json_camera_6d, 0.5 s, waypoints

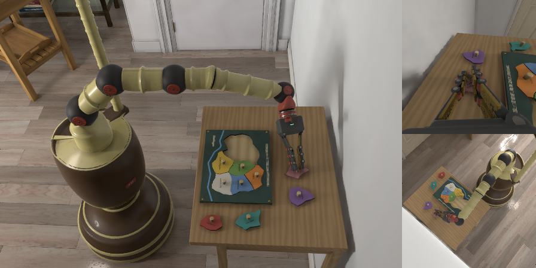R 360 115 1429, 17 98 -9, -98 17 -5, 13. Camera 1239, -8 -63 -77
{"arm": {"position": [0.360, 0.115, 1.429], "rotation": [0.036, -0.097, -0.995, -0.984, 0.170, -0.052], "gripper": 0.013}}

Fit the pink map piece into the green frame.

{"arm": {"position": [0.357, 0.087, 1.395], "rotation": [0.035, -0.097, -0.995, -0.984, 0.170, -0.052], "gripper": 0.000}}
